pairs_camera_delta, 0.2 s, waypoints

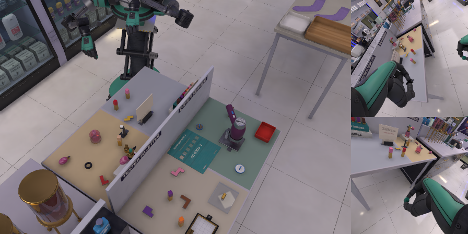R -511 -389 1960, 22 60 77, 4 78 -62, 4, tips 16 34 124, 16 60 125, 7 45 63, -10 43 57, -22 42 51. L -270 -502 1847, -4 63 78, 12 -77 63, 1, tips 17 -35 106, 19 -56 107, 6 -45 62, -10 -43 56, -22 -41 51. Base. Camera 1397, 3 -63 -78

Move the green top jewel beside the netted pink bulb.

R: position x=-2 y=+0 z=+0 rotation rx=+0.1 ry=-0.2 rz=-0.6 grip=-3 thumb thumb_x=+0 thumb_y=+7 thumb_z=-2 index index_x=+1 index_y=-7 index_z=-2 middle middle_x=+0 middle_y=-1 middle_z=+0 ring ring_x=+0 ring_y=-1 ring_z=-1 little little_x=+1 little_y=+0 little_z=+0 | L: position x=-2 y=+1 z=+0 rotation rx=+0.1 ry=+0.1 rz=-0.1 grip=-1 thumb thumb_x=+2 thumb_y=-7 thumb_z=-3 index index_x=+1 index_y=+6 index_z=-3 middle middle_x=+0 middle_y=+0 middle_z=+0 ring ring_x=+0 ring_y=+1 ring_z=+0 little little_x=+0 little_y=+0 little_z=+1 | base forward=+9 left=-15 turn_left=+1.2
